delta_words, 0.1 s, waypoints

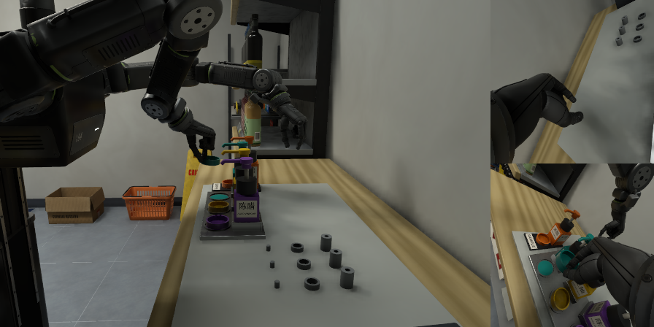R -111 205 898, 10 99 13, 78 -16 61, 0, tips 14 33 104, 15 43 106, 5 38 53, -9 36 47, -18 35 43. L 137 183 974, 0 100 0, -81 0 59, 11, tips 13 -22 104, 13 -56 106, 6 -36 62, -8 -34 56, -18 -33 50. Base. Camera 1217, 0 24 97, 100 0 0

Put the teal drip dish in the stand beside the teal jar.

R left 1 down 60 away 15 tipaway 0t502509497i501490496m500500500r501499501l501499501 L left 1 tipnear 1 close 1t500500500i500500500m500501500r500500499l501500499 B500500500
